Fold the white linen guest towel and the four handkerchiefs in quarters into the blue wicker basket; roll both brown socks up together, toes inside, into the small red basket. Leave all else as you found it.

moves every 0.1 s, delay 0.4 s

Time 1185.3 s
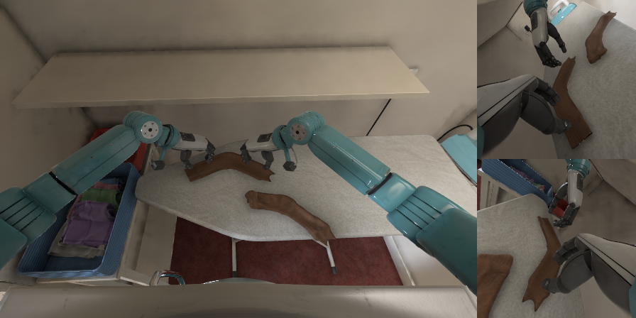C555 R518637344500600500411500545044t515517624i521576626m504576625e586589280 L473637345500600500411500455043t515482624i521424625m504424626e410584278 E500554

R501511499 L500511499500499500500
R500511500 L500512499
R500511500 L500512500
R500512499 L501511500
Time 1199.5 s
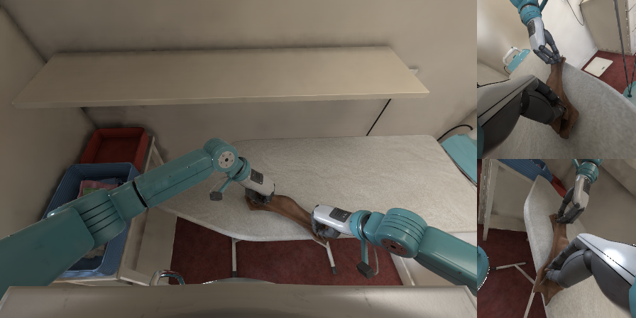C555 R560648295500600500432500574000t514535623i519550625m505548624e626578230 L519647317500600500400500509000t517455621i521440625m504445624e437592281 E500554

R502501498i500502500 L497500500
R502500498 L497500500
R502500497 L497501500t500499500
R502501497 L497501499
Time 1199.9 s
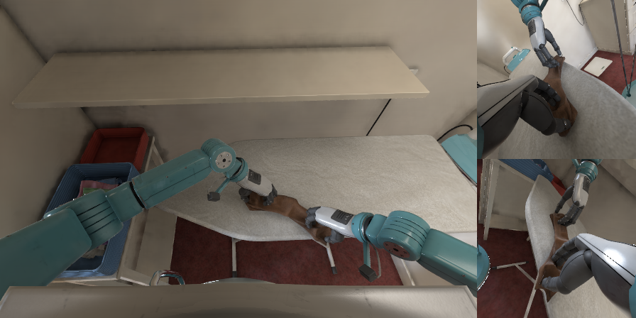C555 R561649294501600500432500574041t515518624i521574625m504573625e627577229 L517647316500600500400500509044t515483624i521423625m504424625e436592281 E500554

R501501497 L497500499
R502501498 L497500500
R502501498 L497501500
R502501498 L498501499
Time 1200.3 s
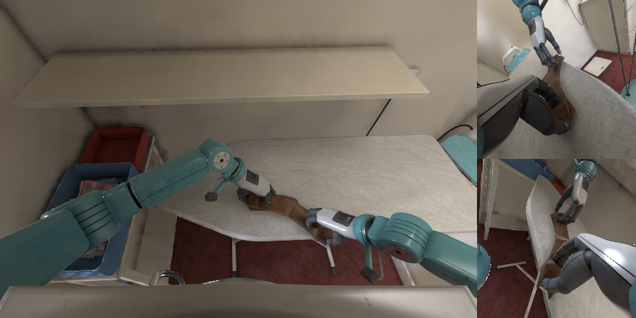C555 R562649293501600500432500574044t515517624i521577625m504576625e628576229 L516647316500600500400500509045t515483624i521424625m504424625e435592280 E500554

R501500498 L499500499
L499500500
hold
hold
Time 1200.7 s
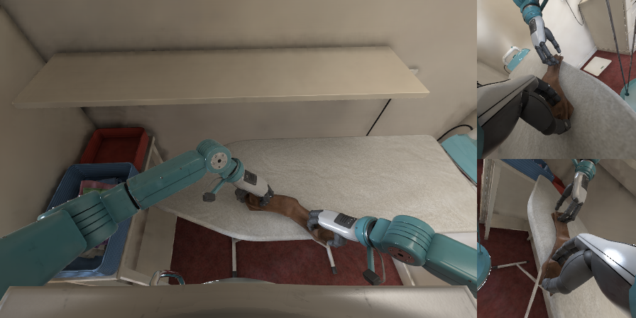C555 R562649292500600500432500574044t515517624i521577625m504576625e628576228 L515647316500600500400500509044t515482624i521424625m504424625e434592280 E500554

hold
R500495500t500499500i500501500m500502500 L500494500
R500489499t500493500i500507500m500507500 L499488500
R501484498t500488500i500512500m500512500 L499483500
R503483497501501501500t500483500i500516500m500516500 L499481500
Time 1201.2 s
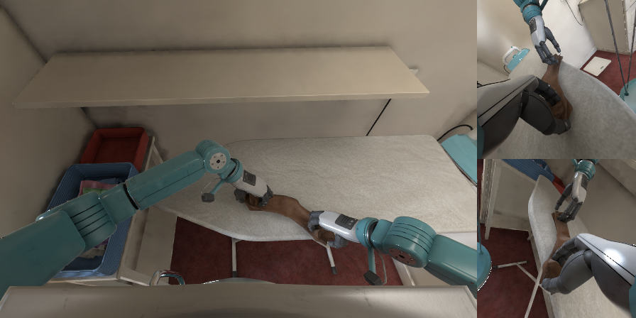C555 R563649291500600500432500574044t515517624i521577625m504576625e628575228 L514648316500600500400500509044t515482624i521424625m504424625e433592280 E500554

R504488494505502505500t500483500i500515500m500516500 L499483500500499500500
R506494491510502509500i500511500 L500486498500497500500
R507497487513502511500 L501489497500496500500
R508499484513503511500 L501491496500497500500e495498501
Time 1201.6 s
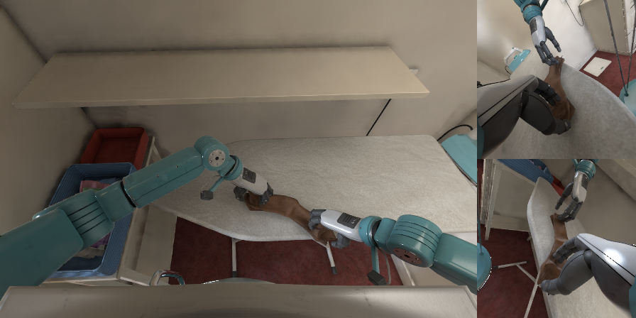C555 R563645291501600500432500574056t515512624i521583625m504582625e630572228 L514643316500600500400500509044t515482624i521424625m504424625e432591281 E500554

R508500484513503511500 L500493496500497500500e495498501
R509501485513503511500 L500494496500496500500
R508501488513503511500 L501496496500497499500
R506502491513502510500 L502497497500497498500
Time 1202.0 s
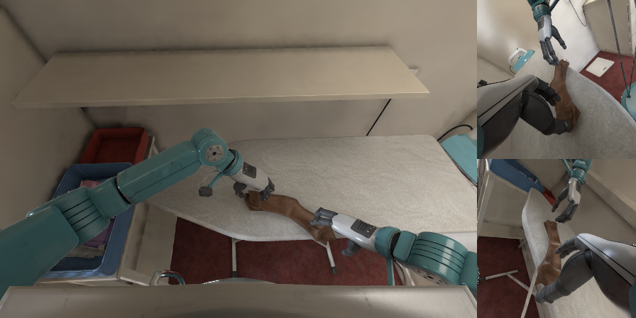C555 R565641288489599513436483575088t515495624i521599625m504598625e633565220 L514637315500600500400500506044t515482624i521424625m504424625e430590281 E500554

R504503493514502510500 L501497498500497498500
R504504494514502510500 L501497498500498498500
R504505495514502510500 L502498498500498497500
R503506496514501510500 L502498498500497497500
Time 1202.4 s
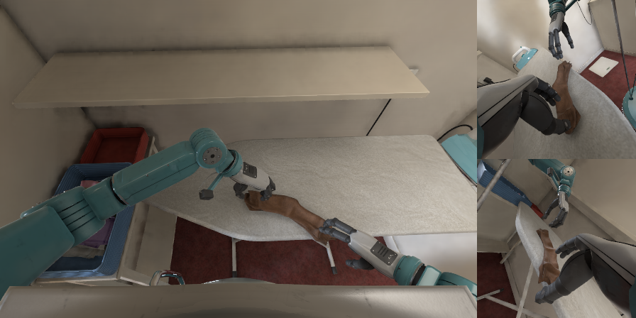C555 R568641282474591532444458571089t515495624i521599625m504598625e628564204 L514634314500600500400500501044t515482624i521424625m504424625e428590281 E500554

R502507496514501511500 L502499498500497497500
R502508496513502510500 L503499498500498497500
R502508497512502509500 L502499498500498498500
R501507499510501508500 L502499499500498498500
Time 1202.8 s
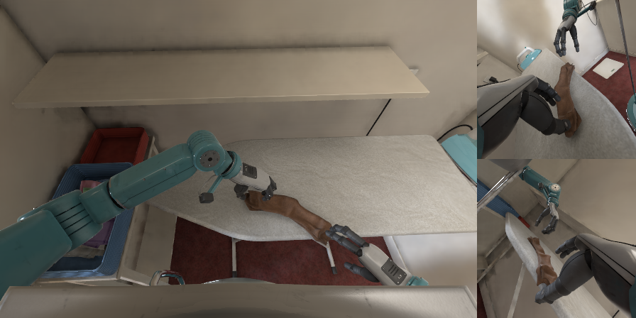C555 R569642280462577551453437562089t515495624i521599625m504598625e622570197 L515633313504600500400504497044t515482624i521424625m504424625e427591280 E500554

R500505500508500506500 L502500499
R500504499505500504500 L501500499500499499500
R500502499503501502500
R500501500
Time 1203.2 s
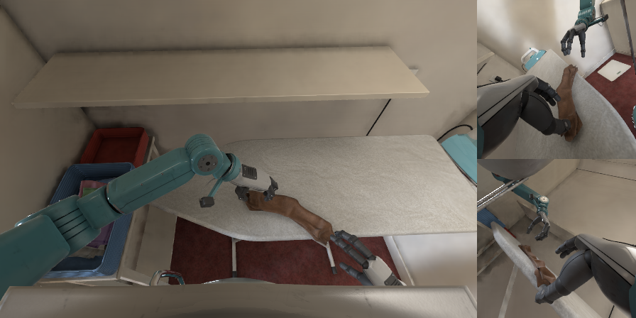C555 R570645279453559566466419548089t515495624i521599625m504598625e614580197 L516632312508600501401508493044t515482624i521424625m504424625e426592278 E500554

R500500501500500500500
hold
R500500500
R500502500500499500500
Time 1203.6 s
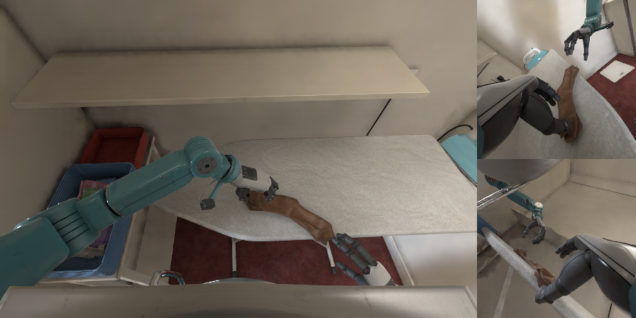C555 R570646278450550570471413541089t515495624i521599625m504598625e610585198 L516632311509600501401509491044t515482624i521424625m504424625e426593277 E500554

R500504501501498501500
R500506503502497501500
R500508504502496502500
R500509505502495502500
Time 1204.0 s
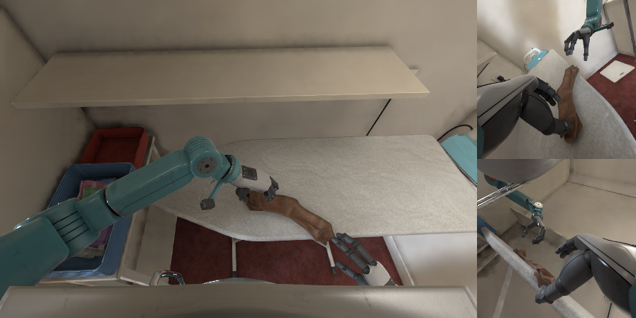C555 R570646279450550571472413541089t515495624i521599625m504598625e610585199 L516632311509600501401509491044t515482624i521424625m504424625e426593277 E500554

R499509506503495502500 L501500500
R498508507503495502500
R498506507503495502500
R497505507
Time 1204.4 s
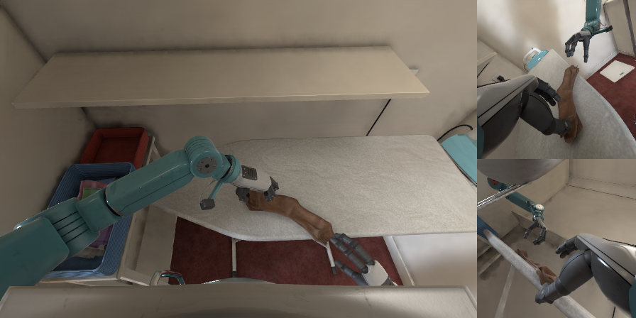C555 R570648279446547570472412537089t515495624i521599625m504598625e609588203 L516632311509600501401509491044t515482624i521424625m504424625e426593277 E500554

R495504507
R494503508
R494502508
R493502508
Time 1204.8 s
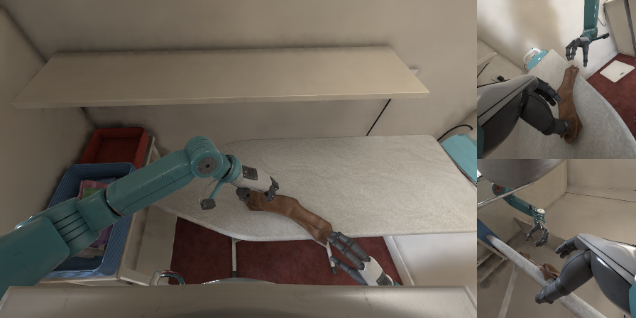C555 R569651282440542568472409532089t515495624i521599625m504598625e607594210 L517632311509600501401509491044t515482624i521424625m504424625e426593277 E500554

R493501509
R494500510
R494499510
R495498509
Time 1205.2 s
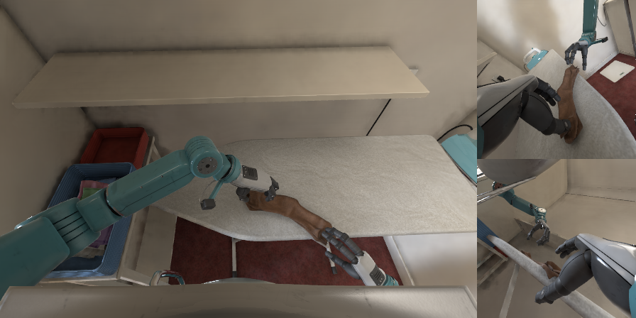C555 R567653285439541567472409530089t515495624i521599625m504598625e605596213 L517632311509600501401509491044t515482624i521424625m504424625e426593277 E500554

R496497508
R497494504
R499492500
R500490498
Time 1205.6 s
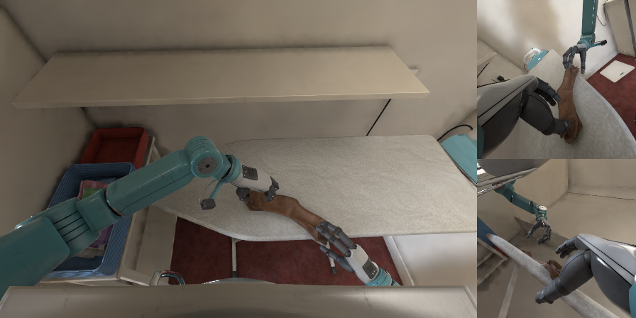C555 R564653289439541567472409530089t515495624i521599625m504598625e604597215 L517632311509600501401509491044t515482624i521424625m504424625e426593277 E500554

R500489498
R500490499
R500490499
R500491500
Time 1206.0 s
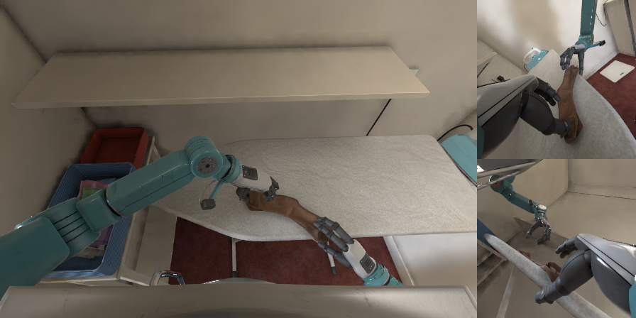C555 R562651292439542567472409531089t515495624i521599625m504598625e605596214 L517632311509600501401509491044t515482624i521424625m504424625e426593277 E500554

R499492501
R499494501
R500496501
R500498500
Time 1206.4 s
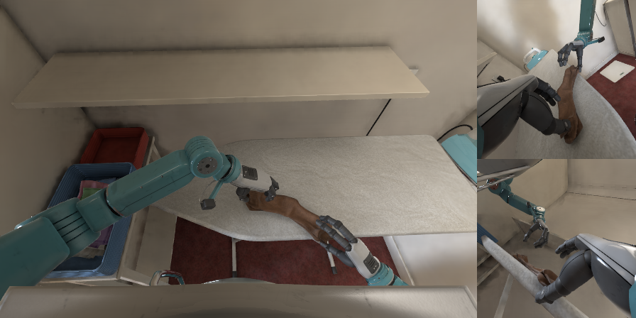C555 R562646291439542567472409531089t515495624i521599625m504598625e608593211 L517632311509600501401509491044t515482624i521424625m504424625e426593277 E500554

hold
R500500500
hold
hold
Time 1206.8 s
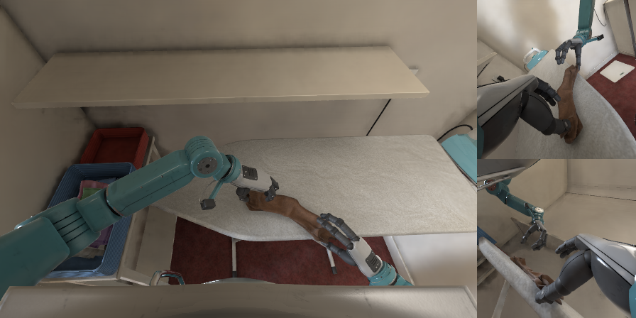C555 R562644291439542567472409531089t515495624i521599625m504598625e609592210 L517632311509600501401509491044t515482624i521424625m504424625e426593277 E500554

R500497501
R500495502500500501500
R500494503
R500495504
R500496505
R499496506
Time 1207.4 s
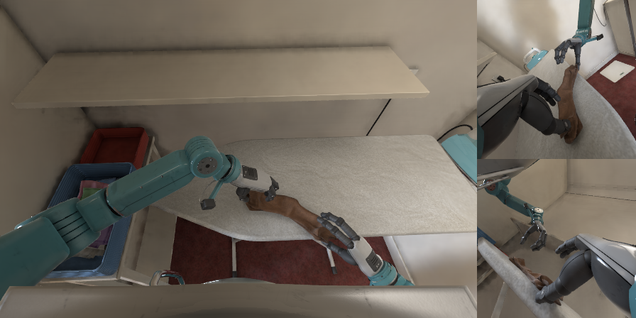C555 R562642292439541567472409530089t515495624i521599625m504598625e609592210 L517632311509600501401509491044t515482624i521424625m504424625e426593277 E500554

R498496506t499502501
R498497507t497505501
R498497509
R498498510t495509502
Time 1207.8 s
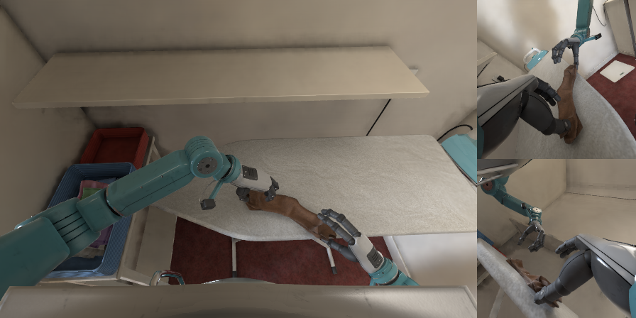C555 R562640293438541567473409531091t517492624i521599625m504598625e610591210 L517632311509600501401509491044t515482624i521424625m504424625e426593277 E500554

Rt494512502
R498499507t492515503
Rt492516503
Rt491517503
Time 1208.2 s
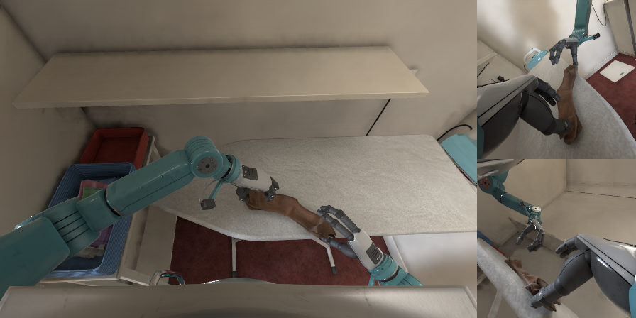C555 R561639295438542566472409532096t519487623i521599625m504598625e611591211 L517632312509600501401509491044t515482624i521424625m504424625e426593277 E500554

Rt491518502
Rt491519502
Rt492519502
Rt492518502
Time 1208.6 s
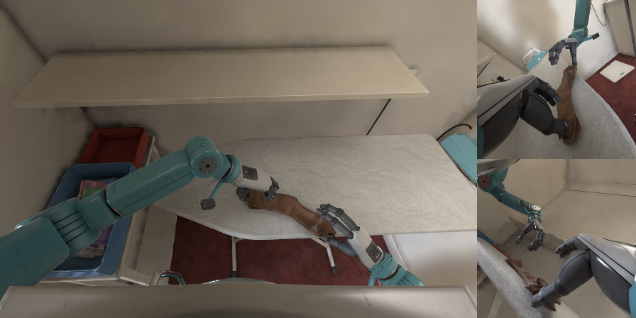C555 R561639296439543566472410533095t519488623i521599625m504598625e611590211 L517632312509600501401509491044t515482624i521424625m504424625e426593277 E500554

hold
Rt493516501
Rt494515501
hold
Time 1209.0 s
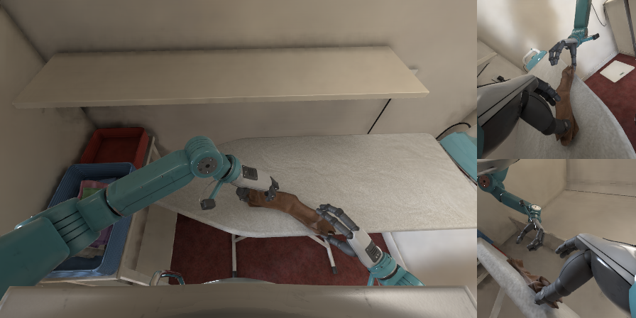C555 R561640296439543566472410533090t515494624i521599625m504598625e611591211 L517632312509600501401509491044t515482624i521424625m504424625e426593277 E500554

hold
R499498503
R499498502t495513501
R499498501
hold
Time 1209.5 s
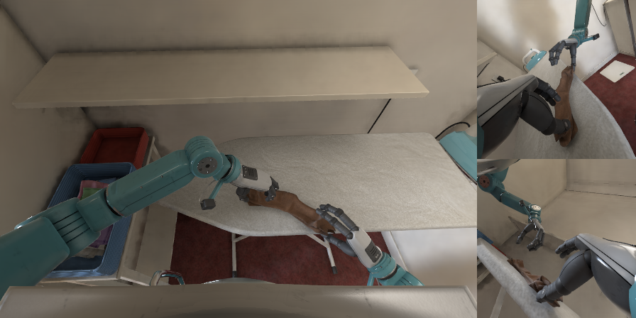C555 R561640296439543566472410533087t514496624i521599625m504598625e611591211 L517632312509600501401509491044t515482624i521424625m504424625e426593277 E500554

R500498502
R500498502t495513501
R500498501t495512501
R500497501t495512501
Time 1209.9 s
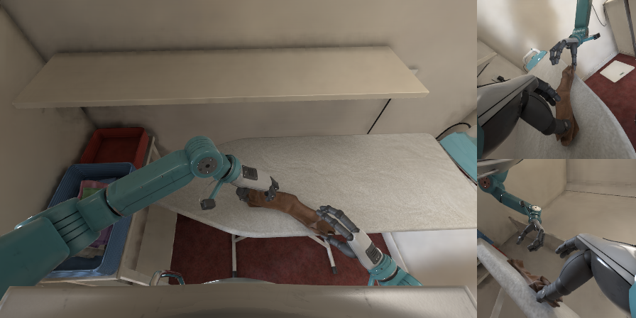C555 R561640295439543566472410533087t514496624i521599625m504598625e611591211 L517632312509600501401509491044t515482624i521424625m504424625e426593277 E500554

R500497502
R500501498t502495500
R500501496t505489499
R500500496
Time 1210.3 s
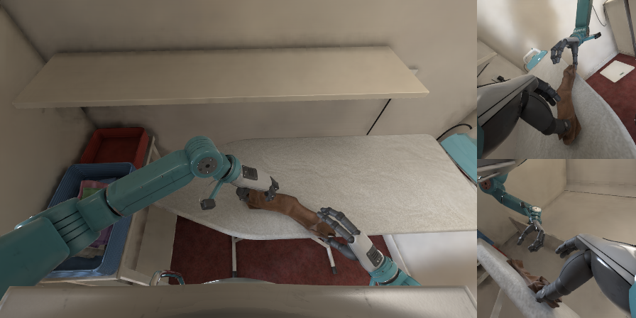C555 R561640294438543566473410533087t515496624i521599625m504598625e611591210 L517632312509600501401509491044t515482624i521424625m504424625e426593277 E500554

R501500497t503494499
R501500498
R501500498
R500500497t500499500
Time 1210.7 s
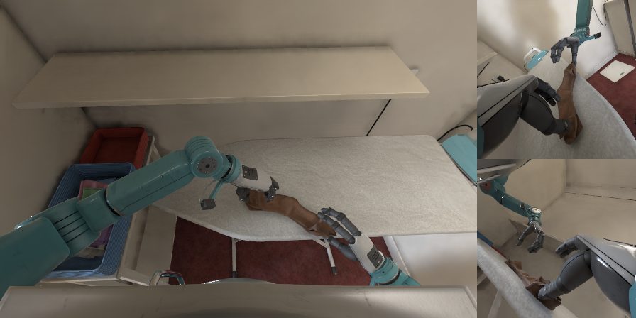C555 R561639293438541567473409531084t513499625i521599625m504598625e611591210 L517632311509600501401509491044t515482624i521424625m504424625e426593277 E500554

R500500497
R500500497
hold
hold
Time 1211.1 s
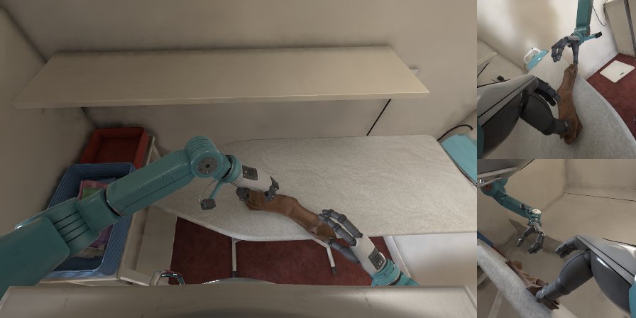C555 R562639292438541567473409531088t515496624i521599625m504598625e611590209 L517632311509600501401509491044t515482624i521424625m504424625e426593277 E500554

hold
hold
hold
hold
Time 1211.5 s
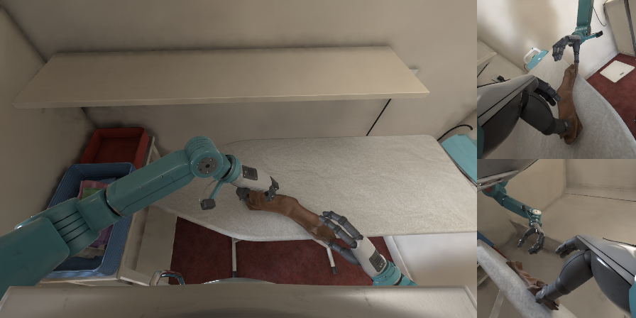C555 R562639291438541567473409531089t515495624i521599625m504598625e611590209 L517632311509600501401509491044t515482624i521424625m504424625e426593277 E500554

hold
R500499500
R500498501
R500498503
R500499504
R500499504
R500500504
R500500504
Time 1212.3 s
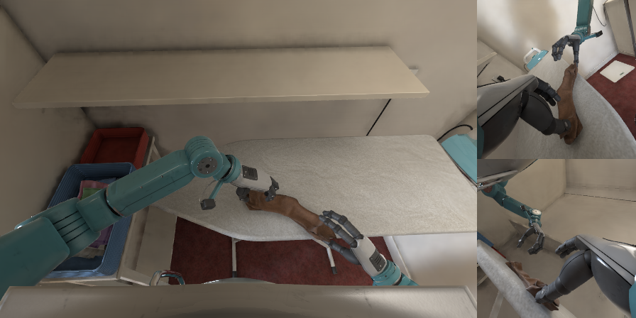C555 R562639291438541567473409531089t515495624i521599625m504598625e611590208 L517632311509600501401509491044t515482624i521424625m504424625e426593277 E500554

R499500505
R499500504
hold
hold
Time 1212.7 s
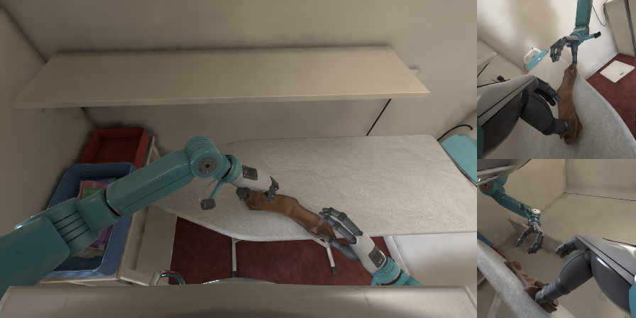C555 R562638293438541567473409531089t515495624i521599625m504598625e611590209 L517632311509600501401509491044t515482624i521424625m504424625e426593277 E500554

R500501500499500499500t500502500i500497500m500497500
R500503500499501498500t500505500i500495500m500495500
R501504500498502498500m500495500
R501503500498502498500t500504500i500496500m500495500
R500502500498501498500t500504500i500496500m500495500
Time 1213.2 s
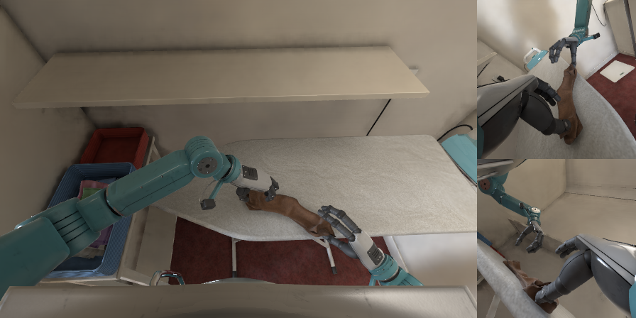C555 R562638295438541567473409531089t515495624i521599625m504598625e611591210 L517632311509600501401509491044t515482624i521424625m504424625e426593277 E500554

R500503500498501498500t500504500i500496500m500495500
R501503500498502498500t500504500i500496500m500495500
R501503500498502498500t500504500i500495500m500495500
R500503500498501498500t500504500m500495500
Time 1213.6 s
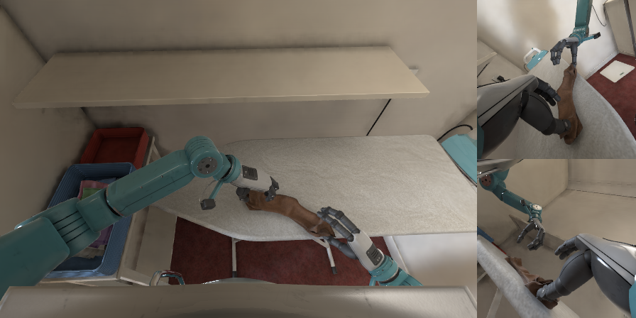C555 R562640295441544567471410533078t515500625i521594625m504593625e611590209 L517632311509600501401509491044t515482624i521424625m504424625e426593277 E500554

R500503500498501498500t500504500i500495500m500495500
R501503500498501498500t500504500i500495500m500495500
R501503500497502498500t500504500i500495500m500495500
R501503500t500504500i500495500m500495500
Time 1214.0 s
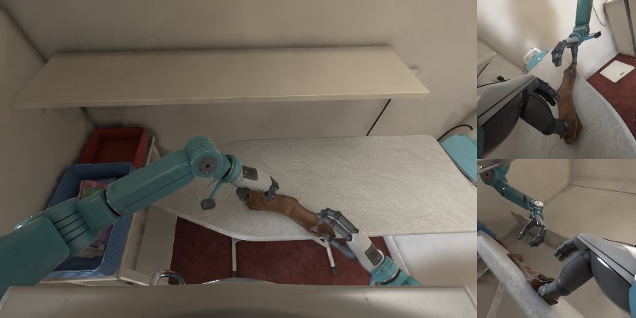C555 R562641295444548567469412537068t515504625i521588625m504587625e611589208 L517632311509600501401509491044t515482624i521424625m504424625e426593277 E500554

R501503500498501499500t500504500i500495500m500495500
R500502500498501498500t500504500i500495500m500495500
R501502499498502498500t500504500i500495500m500495500
R501503500498502498500t500504500i500495500m500495500
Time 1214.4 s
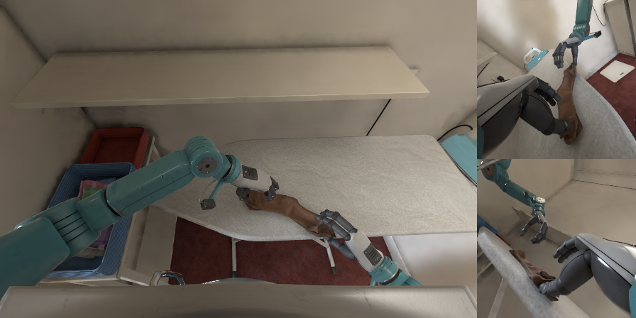C555 R563643295447552566467415541058t515509625i521582625m504581625e612589207 L517632311509600501401509491044t515482624i521424625m504424625e426593277 E500554

R501503500497501498500t500504500i500495500m500495500
R501502499497501498500t500505500i500495500m500495500
R501502499498501499500t500505500i500495500m500495500
R500503499498502499500t500505500i500495500m500495500
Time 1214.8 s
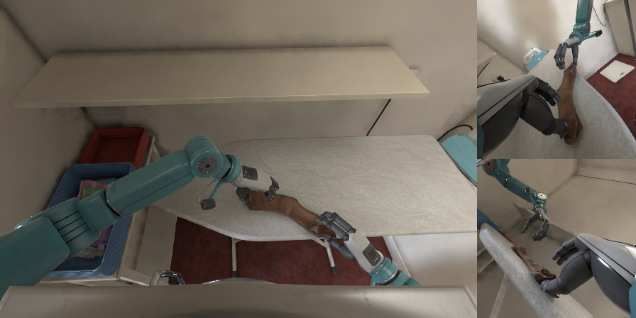C555 R563644294449555566466417544047t515513625i521577626m504575625e612588206 L517632311509600501401509491044t515482624i521424625m504424625e426593277 E500554

R500503499497502498500t500505500i500494500m500495500
R501502499497501498500t500505500i500494500m500495500
R501502499498501498500t500505500i500494500m500495500
R501503499498501498500t499505500i500494500m500495500
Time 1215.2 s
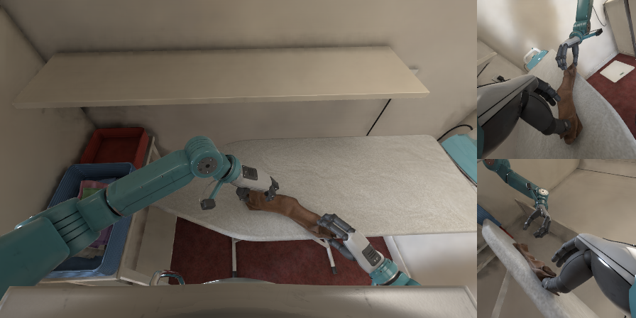C555 R563645294452559565465419547036t516518625i521570626m504569625e612588205 L517632311509600501401509491044t515482624i521424625m504424625e426593277 E500554

R501503499498502498500t499506500i500494500m500495500
R501502499498502499500t500506500i500494500m500495500
R501502499498501499500t500506500i500494500m500495500
R501502499497501498500t500506500i500494500m500495500
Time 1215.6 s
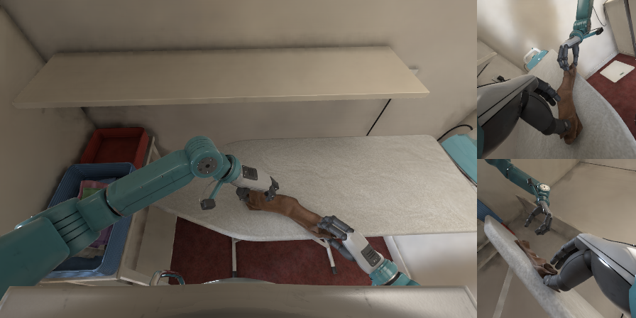C555 R564647294455563563464422551024t516524625i521563626m504562625e612587204 L517632311509600501401509491044t515482624i521424625m504424625e426593277 E500554

R501502499t500506500i500494500m500495500
R500501499499501499500t500506500i500493499m500495500
Rt500506500i500493499m500495500
Rt500507499m500494499
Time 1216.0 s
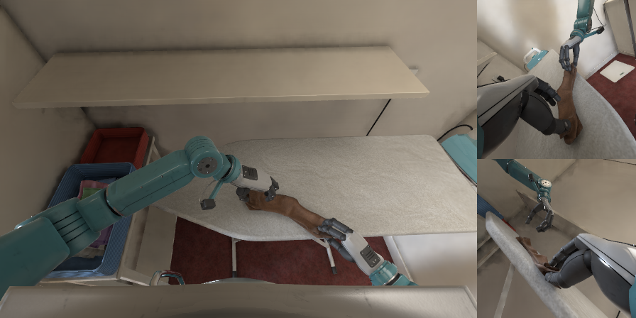C555 R564648293458565563463424554012t515530625i521557626m504557625e612586203 L517632311509600501401509491044t515482624i521424625m504424625e426593277 E500554

R500500500t500505499i500496499m500499499
Rt501513496i499491497m500496498
Rt502523491i498484494m500493496
Rt504533485i497478489m501489494
